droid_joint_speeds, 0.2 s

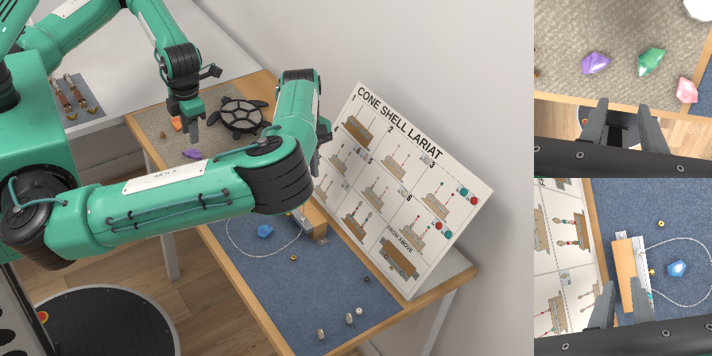R joints 113 27 -116 93 -78 87 -35, 620 -171 153, 2 -26 -96, -100 -10 0, 19. L joints 100 36 -95 126 -84 85 -85, 432 98 129, 1 -1 -100, 10 -99 1, 36. Torso joints 551. Base. Camera 147 -953 1025, 31 65 -70, 91 -42 1

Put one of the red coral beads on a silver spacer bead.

[-0.15, -0.42, 0.09, -0.35, 0.05, 0.01, 0.10, 0.83, -0.08, 0.66, -0.09, 0.44, -0.16, -0.01, -0.21, 0.67, 0.000, 0.000, 0.000, 0.00]
